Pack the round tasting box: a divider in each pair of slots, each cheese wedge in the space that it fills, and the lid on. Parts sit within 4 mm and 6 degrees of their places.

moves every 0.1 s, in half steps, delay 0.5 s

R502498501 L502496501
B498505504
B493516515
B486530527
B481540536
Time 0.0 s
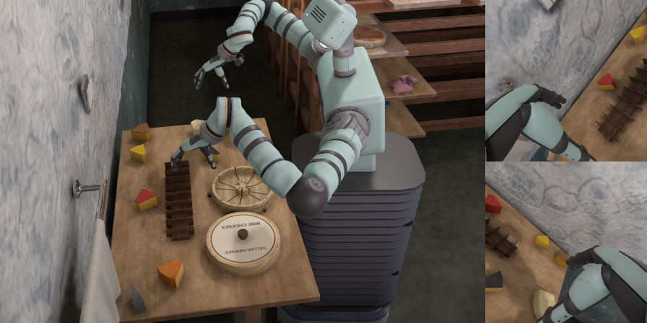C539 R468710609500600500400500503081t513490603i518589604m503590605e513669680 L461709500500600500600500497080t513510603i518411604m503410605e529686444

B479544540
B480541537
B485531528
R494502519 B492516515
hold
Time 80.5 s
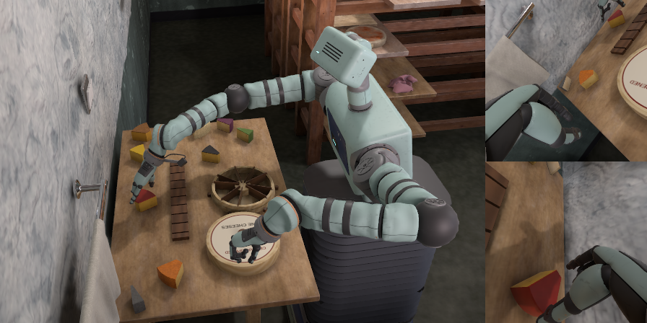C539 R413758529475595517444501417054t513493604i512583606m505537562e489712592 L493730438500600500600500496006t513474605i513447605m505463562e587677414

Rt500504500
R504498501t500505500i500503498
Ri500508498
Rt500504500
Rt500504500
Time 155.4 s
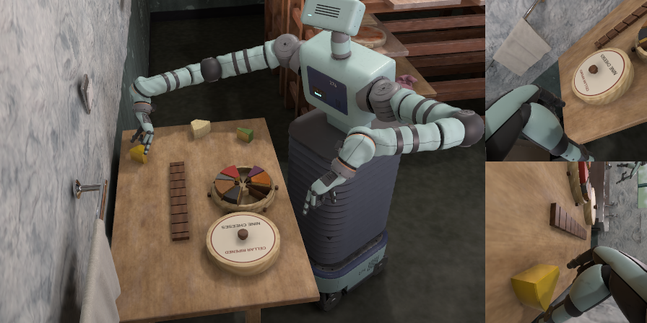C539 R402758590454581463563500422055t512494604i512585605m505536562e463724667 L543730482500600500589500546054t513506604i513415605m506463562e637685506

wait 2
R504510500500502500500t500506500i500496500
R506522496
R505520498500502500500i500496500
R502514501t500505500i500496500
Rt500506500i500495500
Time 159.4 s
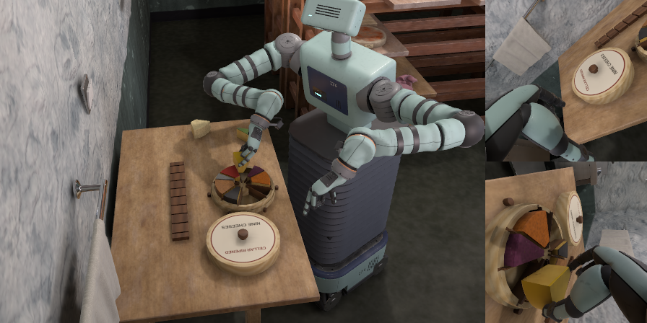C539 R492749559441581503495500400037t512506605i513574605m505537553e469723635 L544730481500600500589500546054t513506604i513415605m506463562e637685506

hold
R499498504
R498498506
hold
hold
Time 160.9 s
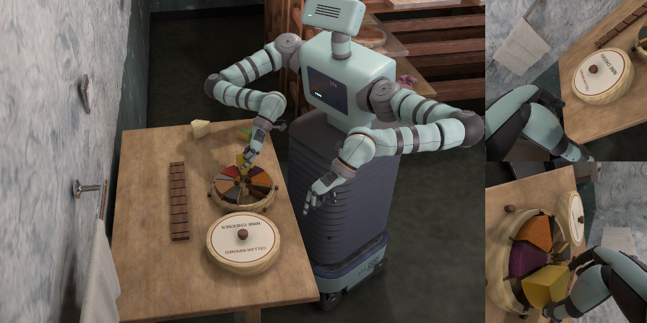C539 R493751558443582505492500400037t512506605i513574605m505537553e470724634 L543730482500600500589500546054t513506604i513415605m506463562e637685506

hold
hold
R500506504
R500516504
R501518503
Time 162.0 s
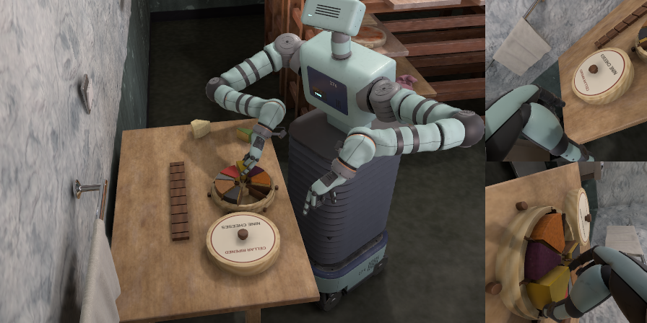C539 R493758558444582505492500400037t512506605i513574605m505537553e471729635 L543730482500600500589500546054t513506604i513415605m506463562e637685506

R501498503t500507500i501493500
Rt501500500i500499500
R501498503t500499500i500501500
Rt500498500i500502500
R501494503t500498500i500502500
R500486506501498498500t500497500i500503500
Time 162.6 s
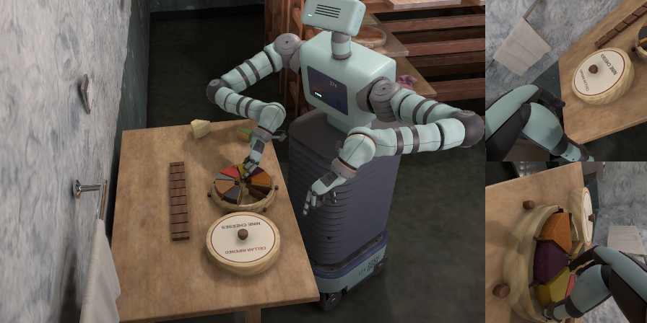C539 R493761558444582505492500400037t512506605i513574605m505537553e472730636 L543730482500600500589500546054t513506604i513415605m506463562e637685506

R500472522500490494500t500492500i500508500m500499504
R499464545500478489500t500492500i500508500m500499506
R497472583503460477500t500494500m500499506
R497486617506442468500m500500505
R496494634510430463500t500499500m500500504
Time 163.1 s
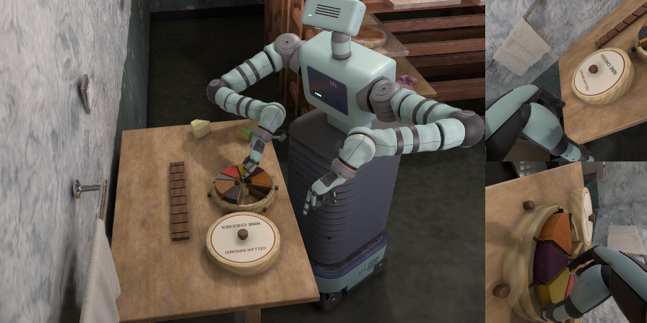C539 R493760559444583505492500400042t512503605i513576605m505537553e472730636 L543730482500600500589500546054t513506604i513415605m506463562e637685506

R498496641515426463500e503458686
R499494639520428465500e519448652
R498496630524430467500e526450609
R500498610524438473500
R499500588521450480500
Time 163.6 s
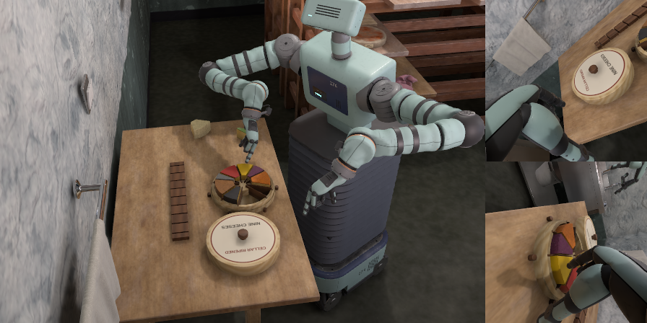C539 R494755579462592490529502404054t512494605i513585605m505536560e464726660 L543730482500600500589500546054t513506604i513415605m506463562e637685506

R499508556514468486500
R500512526507486494500
R503508510
R503500503503498499500
hold
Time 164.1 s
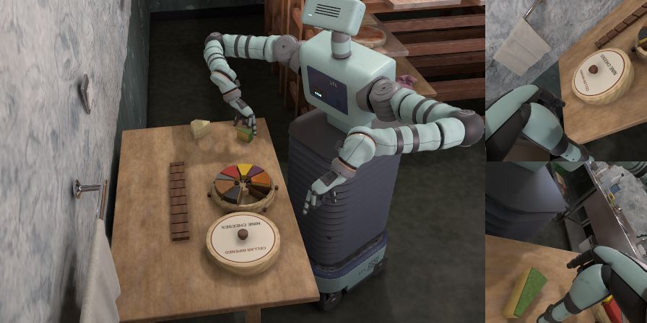C539 R494755613495600495580501441054t512494605i513585605m505536562e468713698 L543730482500600500589500546054t513506604i513415605m506463562e637685506

hold
R500512500500502500500t500502500i500498500
R499524497t500505500i500496500
R499522497499502502500i500496500
R502514501t500504500i500500499
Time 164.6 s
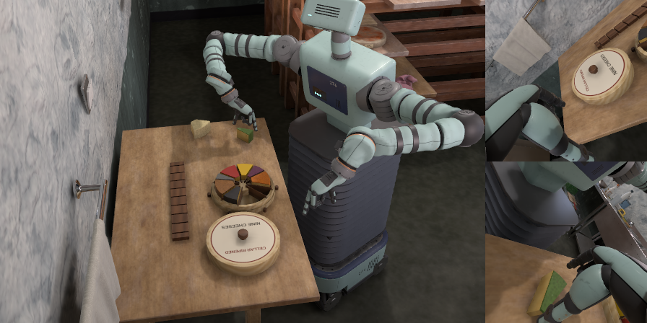C539 R495757618500600500586500450054t512494605i513585605m505536562e469713700 L543730482500600500589500546054t513506604i513415605m506463562e637685506

R502506501t500504500i500502499
Rt500504500i500503498
Rt500504500i500508498
Rt500504500
Rt500504500
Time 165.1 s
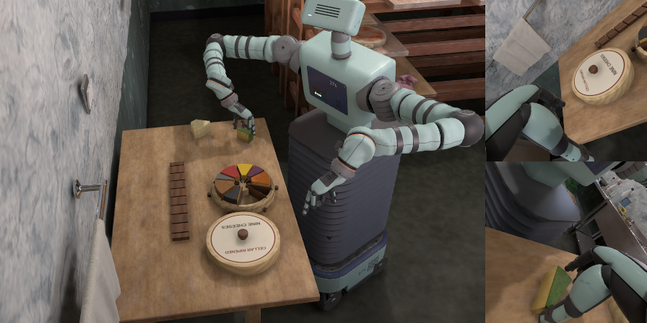C539 R494762617500600500586500449046t512498605i513578607m505536562e469715699 L543730482500600500589500546054t513506604i513415605m506463562e637685506

hold
Rt500503500
Rt500503500
Rt500503500
hold
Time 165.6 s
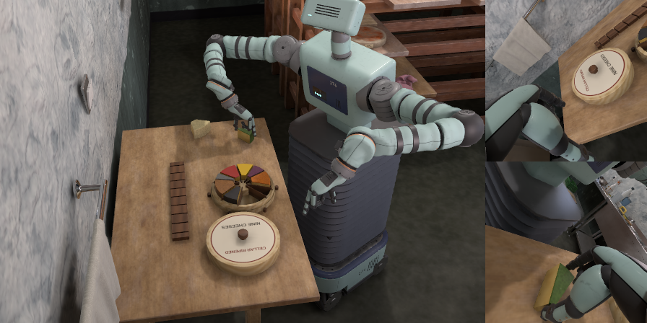C539 R494763617500600500586500449043t512503605i513582606m505536562e469716699 L543730482500600500589500546054t513506604i513415605m506463562e637685506

Rt500502500
Rt500502500
Rt500502500
Rt501500500i500498501
Rt500498500i500500499
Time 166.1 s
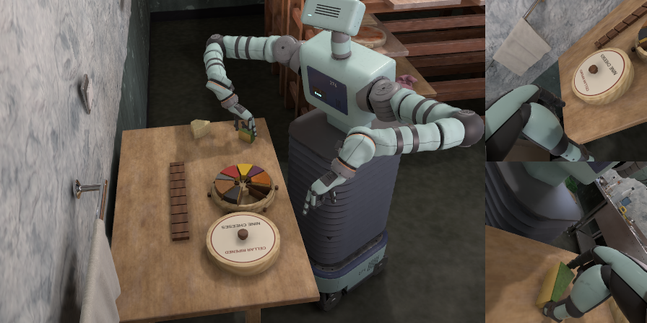C539 R494762617500600500586500449040t512507605i513584606m505536562e469716699 L543730482500600500589500546054t513506604i513415605m506463562e637685506

Rt500502500i500497500
Rt500502500i500497500
Rt500502500i500495500
Rt500498500i500499500
Rt500503500i500496501
Rt500509499i500492501m500500498
Rt500511499i500488501m500500497
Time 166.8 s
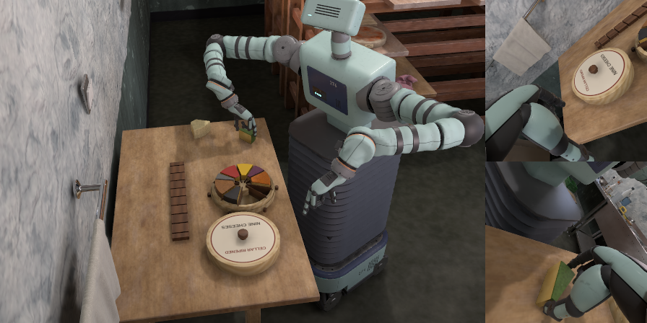C539 R494762617500600500586500449037t513509605i513580606m505536562e469716699 L543730482500600500589500546054t513506604i513415605m506463562e637685506

hold
Rt501511499i501488501m500500497
Rm500500497
hold
R501490496m500500497
R503476488
R507456466500498500500
R511436433m500501498
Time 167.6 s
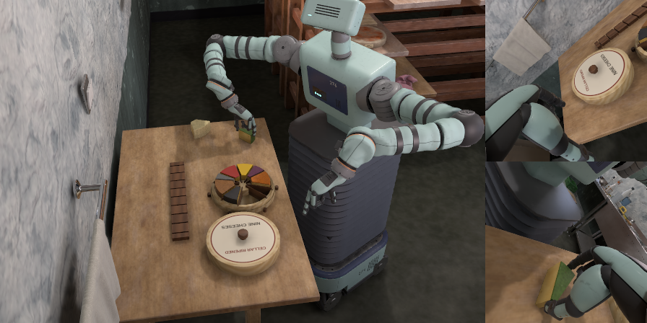C539 R494762617500600500586500449035t513510605i513578606m505536558e469716699 L543730482500600500589500546054t513506604i513415605m506463562e637685506

R513436406500498500500
R516456390500498500500
R518478384500498500500
R518490384498498499500
R517496386498498499500
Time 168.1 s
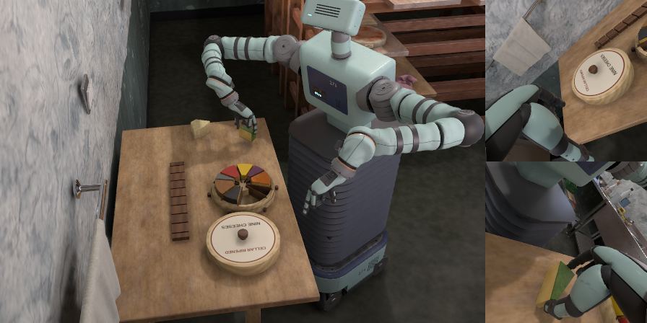C539 R495756611500600500586500449035t513510605i513578606m505536555e467715695 L543730482500600500589500546054t513506604i513415605m506463562e637685506

R515498386497498501500
R516498384497498501500
R516498384497498501500
R516498388496498500500
R515498396496498500500
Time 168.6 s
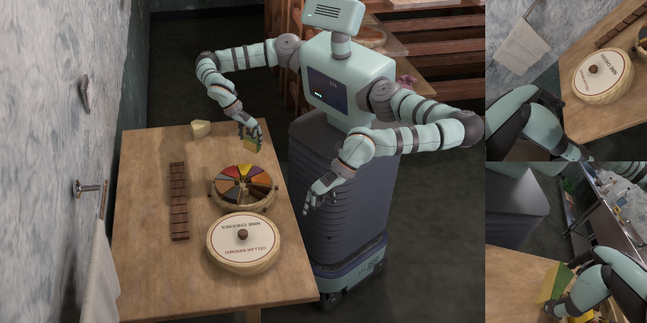C539 R499748580500600501587500451035t513510605i513578606m505537553e462716662 L543730481500600500589500546054t513506604i513415605m506463562e637685506

R512502416
R506504447497500501500
R501504475
R500500494
hold
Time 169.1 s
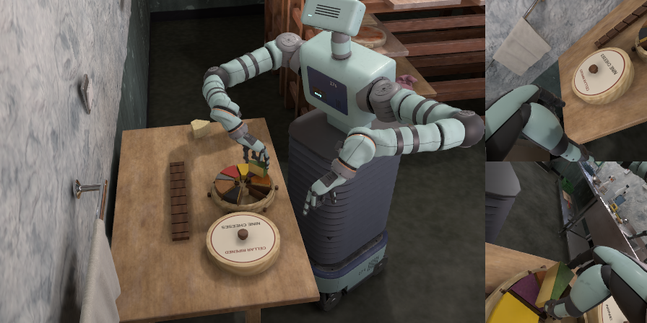C539 R503748548501600501589500454035t513510605i513578606m505537553e471715630 L543730481500600500589500546054t513506604i513415605m506463562e637685506

hold
hold
R500504504497504501500
R498510506496506500500
R498510506497504501500
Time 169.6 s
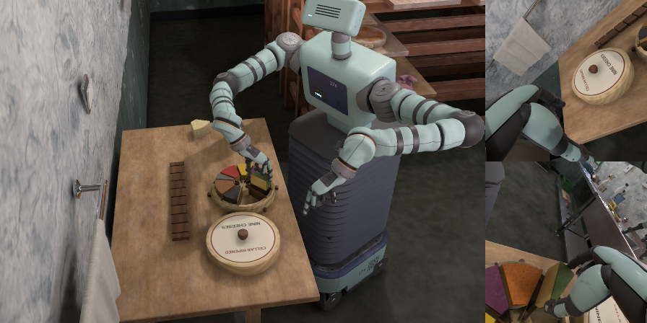C539 R504749537500600501589500454035t513510605i513578606m505537553e479714617 L543730482500600500589500546054t513506604i513415605m506463562e637685506

R500512504
R501514503
R501514503
R501508503
R500500504
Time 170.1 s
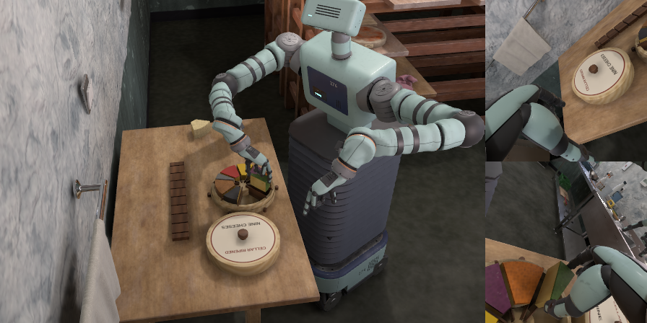C539 R504751537499600499588500452035t513510605i513578606m505537553e478715618 L544730481500600500589500546054t513506604i513415605m506463562e637685506

hold
hold
R501506503
R501514503
R501518503
